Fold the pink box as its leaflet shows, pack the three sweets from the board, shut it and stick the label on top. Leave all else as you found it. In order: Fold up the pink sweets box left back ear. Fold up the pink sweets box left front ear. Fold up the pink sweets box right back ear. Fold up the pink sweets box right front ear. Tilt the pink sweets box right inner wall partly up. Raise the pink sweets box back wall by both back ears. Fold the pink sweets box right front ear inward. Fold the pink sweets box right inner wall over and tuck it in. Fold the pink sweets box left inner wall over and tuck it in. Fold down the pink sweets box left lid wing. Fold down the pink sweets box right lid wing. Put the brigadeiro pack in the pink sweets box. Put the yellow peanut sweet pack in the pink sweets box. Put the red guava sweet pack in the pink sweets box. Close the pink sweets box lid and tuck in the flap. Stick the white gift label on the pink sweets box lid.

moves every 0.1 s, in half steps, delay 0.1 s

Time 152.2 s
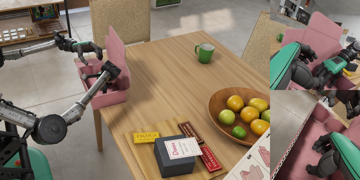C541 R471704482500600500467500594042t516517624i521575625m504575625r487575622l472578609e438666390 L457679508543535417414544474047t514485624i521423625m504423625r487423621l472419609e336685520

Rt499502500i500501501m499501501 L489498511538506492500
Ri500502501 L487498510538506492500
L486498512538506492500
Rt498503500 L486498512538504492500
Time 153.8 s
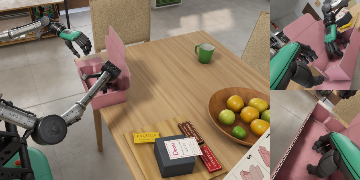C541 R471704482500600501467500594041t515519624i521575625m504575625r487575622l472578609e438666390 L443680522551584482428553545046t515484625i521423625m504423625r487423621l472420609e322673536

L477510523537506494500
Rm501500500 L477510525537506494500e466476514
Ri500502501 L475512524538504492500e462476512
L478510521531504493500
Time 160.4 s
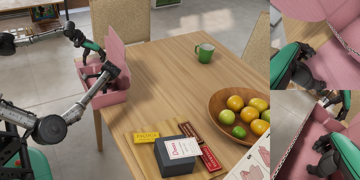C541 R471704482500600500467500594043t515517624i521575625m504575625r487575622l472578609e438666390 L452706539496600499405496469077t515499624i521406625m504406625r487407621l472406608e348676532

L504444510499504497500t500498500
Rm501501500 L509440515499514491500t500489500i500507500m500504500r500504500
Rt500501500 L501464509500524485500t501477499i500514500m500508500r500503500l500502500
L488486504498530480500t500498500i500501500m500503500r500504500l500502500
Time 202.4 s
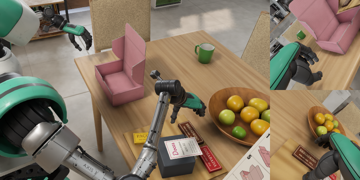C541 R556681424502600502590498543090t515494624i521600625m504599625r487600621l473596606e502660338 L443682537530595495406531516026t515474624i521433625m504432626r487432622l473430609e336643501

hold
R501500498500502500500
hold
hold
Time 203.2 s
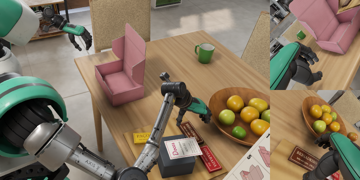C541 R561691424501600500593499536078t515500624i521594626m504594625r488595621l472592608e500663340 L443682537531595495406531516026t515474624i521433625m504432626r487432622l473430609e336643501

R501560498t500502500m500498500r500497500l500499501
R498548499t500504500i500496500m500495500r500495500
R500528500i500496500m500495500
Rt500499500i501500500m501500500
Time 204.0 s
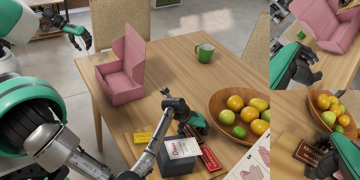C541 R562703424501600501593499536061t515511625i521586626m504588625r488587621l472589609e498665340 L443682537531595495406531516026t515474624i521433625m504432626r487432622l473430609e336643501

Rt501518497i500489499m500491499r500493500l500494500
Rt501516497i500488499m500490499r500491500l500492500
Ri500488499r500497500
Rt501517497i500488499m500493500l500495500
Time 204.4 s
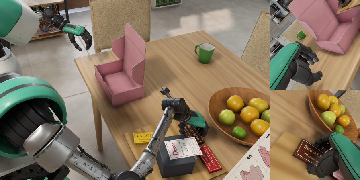C541 R562703424501600501593499536047t516519624i521581625m504581625r488581621l473580609e498665340 L443682537531595495406531516026t515474624i521433625m504432626r487432622l473430609e336643501

Rr500498500
Rr500498500
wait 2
R490476510
R482448522
R478418528e519482518
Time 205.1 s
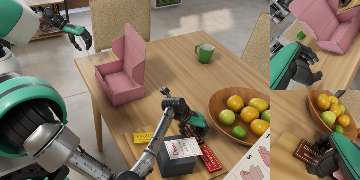C541 R561701425501600501593499536047t516519624i521580626m504581626r488581621l473577609e498665341 L443682537530595495406531516026t515474624i521433625m504432626r487432622l473430609e336643501

R478406528
R478396524
R477400523
R454428531500498500500
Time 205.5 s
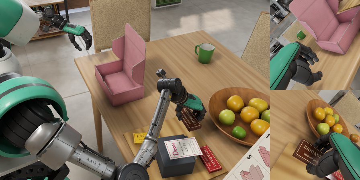C541 R556682430501600501593498536047t516519624i521580626m504581626r488581621l473577609e503661346 L443682537530595495406531516026t515474624i521433625m504432626r487432622l473430609e336643501

R424464544
R400492537500496500500
R389500522
R384506504499498502500e486518495
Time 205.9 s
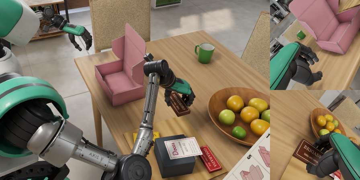C541 R541675437502600501593498538047t516519624i521580626m504581626r488581621l473577609e501663350 L443682537530595495406531516026t515474624i521433625m504432626r487432622l473430609e336643501

R385506497499498502500
R386508495
R384508498499498502500t500518496
R385508507499498502500
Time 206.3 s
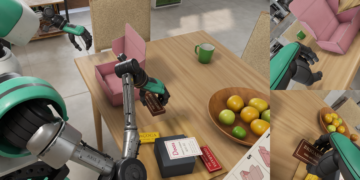C541 R517676437502600501592498539047t516519624i521580626m504581626r488581621l473577609e498667350 L443682537530595495406531516026t515474624i521433625m504432626r487432622l473430609e336643501

R387510520499496502500
R402508545e487514567
R417506571500496503500e511482584
R437506592e516468595
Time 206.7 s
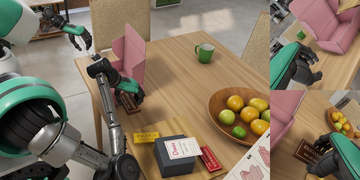C541 R496678443502600501591498540047t516519624i521580626m504581626r488581621l473577609e496669363 L443682537530595495406531516026t515474624i521433625m504432626r487432622l473430609e336643501

R450506602500498500500e499476602
R462506608500498500500e479486603
R471506610e480476594
R487510611502498501500e494452584
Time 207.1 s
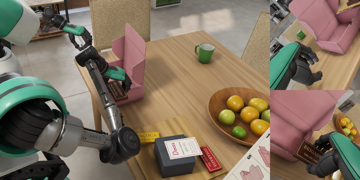C541 R486680463501600500591499542047t516519624i521580626m504581626r488581621l473577609e494665383 L443682537530595495406531516026t515474624i521433625m504432626r487432622l473430609e336643501

R505514614e497442576
R524518611e487454570
R531518601
R524512563
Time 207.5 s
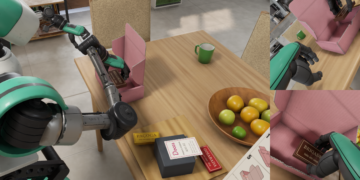C541 R487683486501600500591499542047t516519624i521580626m504581626r488581621l473577609e491655398 L443682537530595495406531516026t515474624i521433625m504432626r487432622l473430609e336643501

R511504525
hold
hold
hold
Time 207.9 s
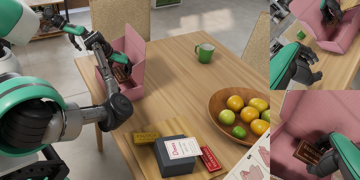C541 R489684492501600501591499542047t516519624i521580626m504581626r488581621l473577609e490654400 L443682537530595495406531516026t515474624i521433625m504432626r487432622l473430609e336643501

hold
R507536505
R511570508500498500500
R511584508
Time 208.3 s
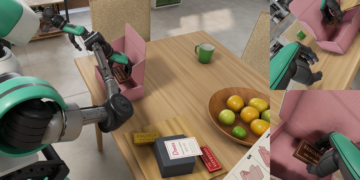C541 R490689492501600501591499542047t516519624i521580626m504581626r488581621l473577609e489657399 L443682537531595495406531516026t515474624i521433625m504432626r487432622l473430609e336643501

R508574506t499518496m501493498
R503558502
R500542500t499514498i499492499m500495499e496508495
R498522499t500505500i500498500m500498500r500499500
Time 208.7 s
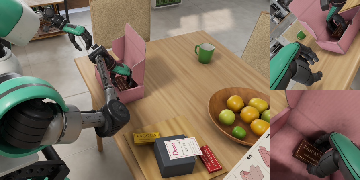C541 R492702493501600501590499543047t515518624i521580626m504581625r488581621l473577609e487660398 L443682537530595495406531516026t515474624i521433625m504432626r487432622l473430609e336643501

Rt501500500i500501500m500501500r500501500l500501500
Rt501499500i500502500m500502500r500502500l500502500
Rt501499500i500502500m500502500r500502500l500503500
Rt500498500i500502500m500502500r500503500l500503500
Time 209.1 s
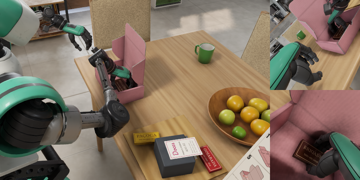C541 R491704493501600501590499543052t515516624i521583626m504583625r488584621l473580609e487660398 L443682537531595495406531516026t515474624i521433625m504432626r487432622l473430609e336643501

Rt500497500i500503500m500503500r500503500l500503500
Rt500496500i500502500r500501500
Ri500499500r500499500
hold
Ri500499500
Rm499502500r500499500
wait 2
R502456501
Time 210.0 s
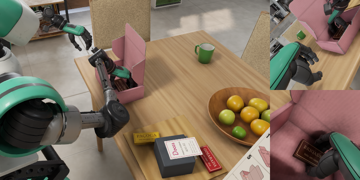C541 R491704493501600501590499543056t515513624i521583626m503585625r488584621l473581609e487660398 L443682537531595495406531516026t515474624i521433625m504432626r487432622l473430609e336643501

R500414500t501499499
R496392492t501500500
R490404476t500501500m501500500e524472497
R483430444t499498500m501498500l500504500
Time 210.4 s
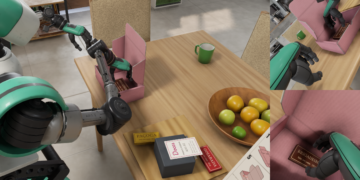C541 R491689492501600501590498543057t516512624i521583626m503586625r488583621l473581609e491655399 L443682537530595495406531516026t515474624i521433625m504432626r487432622l473430609e336643501

R477458415t499498500m501497500
R475478397e545504434
R480484393497498500500t500496500i500502500m500501500r500503500l500503500e548496426
R496488402497486500500i500503500m500503500l500502500
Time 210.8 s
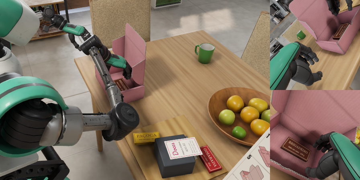C541 R487680475502600502590498543058t515511624i521583626m504584625r488583621l473586609e499656386 L443682537531595495406531516026t515474624i521433625m504432626r487432622l473430609e336643501

R510494414497472500500l500502500
R520496423499464502500l500501500
R524496429499462502500
R526496433499462502500
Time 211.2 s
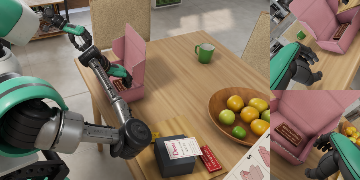C541 R488679460502600501582498557063t515508624i521586626m504586625r488586621l473589609e505656372 L443682537531595495406531516026t515474624i521433625m504432626r487432622l473430609e336643501

R529496435500462500500
R535496437500462500500e512466386
R540498437500462500500e505456386
R545496436499462502500
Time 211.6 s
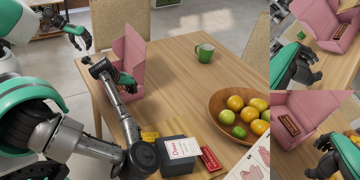C541 R495678445501600502561498579064t515508624i521586626m504586625r488586621l473589609e509649343 L443682537531595495406531516026t515474624i521433625m504432626r487432622l473430609e336643501

R549496432499460502500
R554496428500460500500
R556496425500462500500
R555496429500462500500
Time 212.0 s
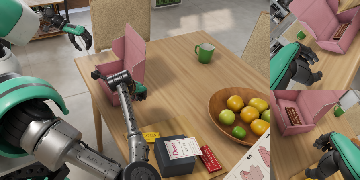C541 R505677431501600501536498593064t515508624i521586626m504586625r488586621l473589609e504638321 L443682537531595495406531516026t515474624i521433625m504432626r487432622l473430609e336643501

R551496435500462500500
R543498447499462502500
R532502462499462502500
R518520478500462500500
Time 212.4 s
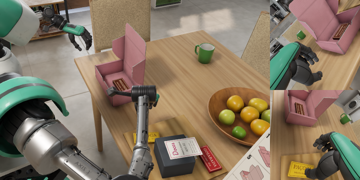C541 R515677419500600501511499599064t515508624i521586626m504586625r488586621l473589609e500629311 L443682537531595495406531516026t515474624i521433625m504432626r487432622l473430609e336643501

R507536490500464500500
R501530496500476500500
R500512500
hold
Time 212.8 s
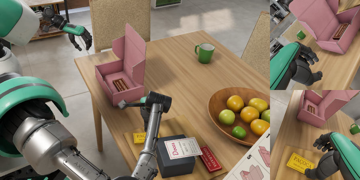C541 R517682417500600502490498600064t515508624i521586626m504586625r488586621l473589609e500631311 L443682537530595495406531516026t515474624i521433625m504432626r487432622l473430609e336643501

hold
R501536496
R502572494
R500584493
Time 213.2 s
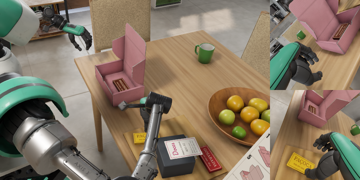C541 R517687417500600501490499599064t515508624i521586626m504586625r488586621l473589609e500632312 L443682537531595495406531516026t515474624i521433625m504432626r487432622l473430609e336643501

R500572497
R498560499
R498548499
R501526498
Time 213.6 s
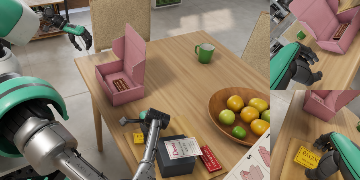C541 R517701416499600502490498599064t515508624i521586626m504586625r488586621l473589609e499636313 L443682537530595495406531516026t515474624i521433625m504432626r487432622l473430609e336643501

R500510500
hold
Rt500504500i500498500m500497500r500497500l500499500
Rt500509500i500492500m500492500r500492500l500494500
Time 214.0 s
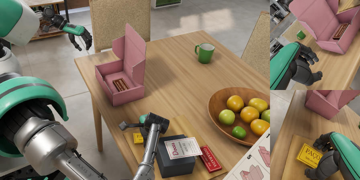C541 R517703416500600502490498599063t515508624i521586626m504586625r488586621l473588610e499637313 L443682537530595495406531516026t515474624i521433625m504432626r487432622l473430609e336643501

Rt500513500i500489500m500488500r500488500l500490500
Rt500512500i500489500m500488500r500488500l500490499
Rt500510500i500488500m500488500r500489500l500490499
Rt500503499i500498499m500500499r499500500l500495500
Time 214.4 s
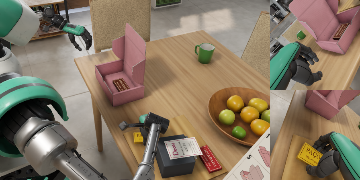C541 R517703416500600502490498599044t516516625i521575626m504574626r488574622l473575609e499637313 L443682537530595495406531516026t515474624i521433625m504432626r487432622l473430609e336643501

Rt500512498i500497499m500501499r500499500
Rt501521496i500494498m500500498r500498499
Rt500521496i500491498m500496499r501497499
Rt500521496i499488498m500493499l499499500
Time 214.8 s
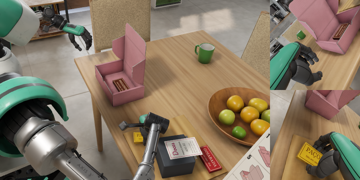C541 R517703416500600502490498599043t516518624i521576625m504576625r488575622l473573609e499637313 L443682537531595495406531516026t515474624i521433625m504432626r487432622l473430609e336643501

Rt500520496l499498500
Rr500497500l500498500
Ri500488498
R500494500
R500468500
R500436500
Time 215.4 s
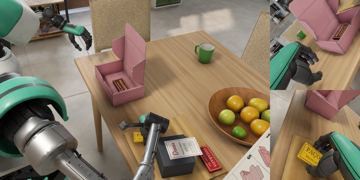C541 R517701416500600502490498599043t516518624i521576625m504575625r487575622l473571609e499636313 L443682537530595495406531516026t515474624i521433625m504432626r487432622l473430609e336643501

R500406500
R500392503500502500500
R496396512500510500500
R493416524499520502500
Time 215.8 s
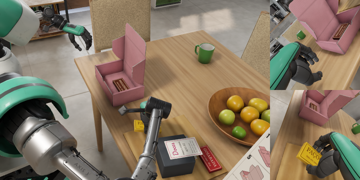C541 R517681417500600502493498600043t515518624i521576625m504576626r488572622l473571609e500631311 L443682537531595495406531516026t515474624i521433625m504432626r487432622l473430609e336643501

R480448542499528502500t500520496r500497499e519504526
R467478553500536500500
R457498558500540500500
R452506557500540500500
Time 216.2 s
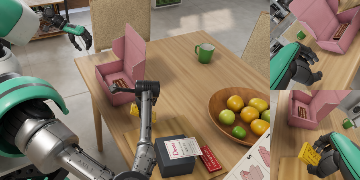C541 R511675426500600501516499599041t514519624i521576626m504574625r488570621l473571609e504634318 L443682537530595495406531516026t515474624i521433625m504432626r487432622l473430609e336643501

R449510557500540500500
R449512557501540498500
R449512557501542498500
R451508558500542500500
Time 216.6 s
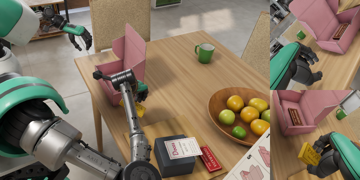C541 R501677438501600501543499590041t514519624i521576626m504574625r488570621l473571609e508644333 L443682537530595495406531516026t515474624i521433625m504432626r487432622l473430609e336643501

R453506560502542501500t503519496i499487498m500496499r500499500
R457504560500540500500
R462504561500540500500
R465502563500540500500
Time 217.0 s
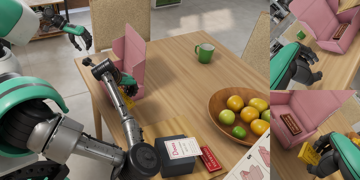C541 R493678449501600501565499576041t515519624i521577626m504574625r488569621l473571609e509651349 L443682537530595495406531516026t515474624i521433625m504432626r487432622l473430609e336643501

R470502567500540500500e482514615
R473502572500540497500
R478504575500538497500
R481506582500534500500
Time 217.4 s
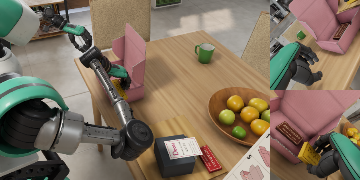C541 R487679465501600501585499552041t515519624i521577626m504574625r488569621l473571609e503656378 L443682537530595495406531516026t515474624i521433625m504432626r487432622l473430609e336643501

R493510593500522500500e469478591
R506516605e476462581
R523518609e472462574
R527520603e466474564
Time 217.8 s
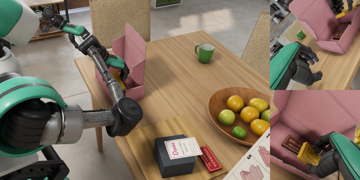C541 R487682485501600500590499543041t515519624i521577626m504574625r488569621l473571609e496650396 L443682537530595495406531516026t515474624i521433625m504432626r487432622l473430609e336643501

R520512566
R509504526
hold
hold
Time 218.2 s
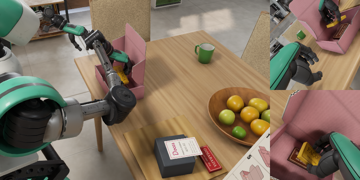C541 R489684494501600500590499543041t515519624i521577626m504574625r488569621l473571609e493648402 L443682537530595495406531516026t515474624i521433625m504432626r487432622l473430609e336643501

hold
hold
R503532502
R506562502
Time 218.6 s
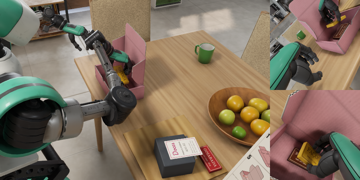C541 R490684494501600501590498543041t515519624i521577626m504574625r488569621l473571609e493648401 L443682537530595495406531516026t515474624i521433625m504432626r487432622l473430609e336643501

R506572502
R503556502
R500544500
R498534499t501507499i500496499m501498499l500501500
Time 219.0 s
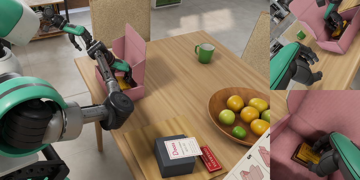C541 R491698495502600501590498543018t516535621i520565624m504570624r488569621l473571609e490654400 L443682537531595495406531516026t515474624i521433625m504432626r487432622l473430609e336643501

R500526497t499489502i500508501m500503501r500504500l500503500
Rt498483504i500512503m500505502l500504500
Rt499486502i500512503m500506502r500505500l500504500
Rt500491501i501513503m500506502r500504500l500504500
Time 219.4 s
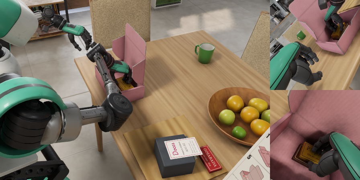C541 R490698495503600502590496543033t515521624i520566623m504572624r488573621l473575609e490654400 L443681536531595495406531516026t515474624i521433625m504432626r487432622l473430609e336643501

R501524498t500495500i501513502m500507502r500504500l500504500
Rt500494500i501517502m500510502r500506500l500507500
Ri501519502m500511502r500505501
Ri501521502m500511502r500504501
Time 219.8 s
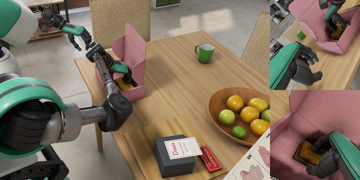C541 R490698494503600502590496543044t515514624i520570624m504575624r488579621l473582610e490654400 L442681536531595495406531516026t515474624i521433625m504432626r487432622l473430609e336643501

Ri501521501m500511502
Ri502521501m500510502
hold
Ri500495501m500499502r500499500
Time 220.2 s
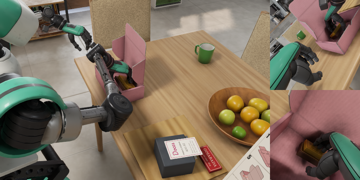C541 R491699495504600502590495543063t515513624i522592625m504590625r487585622l473583609e490654400 L443682537531595495406531516026t515474624i521433625m504432626r487432622l473430609e336643501

Ri499489500m500494501
Ri499489500m500492500r500494500
Ri499490500m500490500r500494500
Ri499490500m500489500r500495500
